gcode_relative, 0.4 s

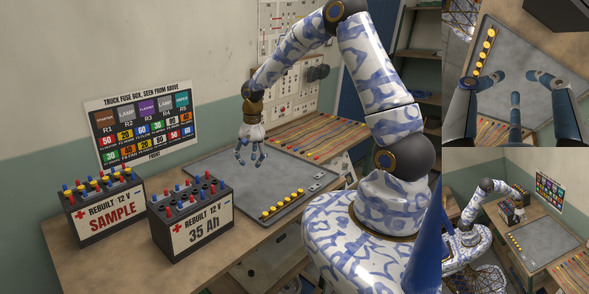R 502 7 182, 0 1 -100, 100 2 0, 42, tips 0 -29 147, 25 15 147, -25 15 147. Base. Camera -104 615 666, 71 -55 -45, -63 -77 -4

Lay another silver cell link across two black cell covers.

G91 G1 X-16.3 Y-82.1 Z-33.1 A0.0 B0.0 C0.0 S42.2
